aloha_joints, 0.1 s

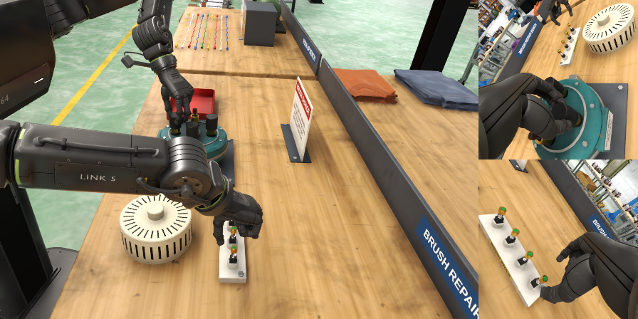R joints 97 38 -110 65 111 -42 -16, 676 -216 973, 0 0 -100, 81 58 0, 30, tips 13 10 105, 12 69 105, 5 37 62, -9 33 56, -18 33 50. L joints 118 48 -120 129 66 -49 61, 452 101 1013, -2 1 -100, -86 51 2, 22, tips 12 -21 104, 20 -55 105, 6 -56 105, -8 -35 48, -18 -35 43. Torso joints 727. Base. Camera 731 -655 1435, -12 82 -56, 98 19 7
[2.061, 0.833, -2.103, 2.260, 1.155, -0.863, 1.071, 0.27, 0.012, -0.021, 0.104, 0.020, -0.055, 0.105, 0.006, -0.056, 0.105, -0.008, -0.035, 0.048, -0.018, -0.035, 0.043, 1.684, 0.662, -1.917, 1.133, 1.940, -0.729, -0.278, 0.38, 0.013, 0.010, 0.105, 0.012, 0.069, 0.105, 0.005, 0.037, 0.062, -0.009, 0.033, 0.056, -0.018, 0.033, 0.050, 0.727, 0.000, 0.000, 0.000]

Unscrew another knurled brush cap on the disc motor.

[2.049, 0.636, -2.063, 2.283, 1.078, -1.291, 1.847, 0.09, 0.019, -0.057, 0.087, 0.017, -0.035, 0.097, 0.004, -0.038, 0.097, -0.008, -0.035, 0.048, -0.018, -0.035, 0.042, 1.683, 0.664, -1.917, 1.134, 1.939, -0.726, -0.279, 0.38, 0.012, 0.010, 0.105, 0.012, 0.070, 0.105, 0.005, 0.037, 0.062, -0.009, 0.033, 0.056, -0.018, 0.033, 0.049, 0.728, 0.000, 0.000, 0.000]
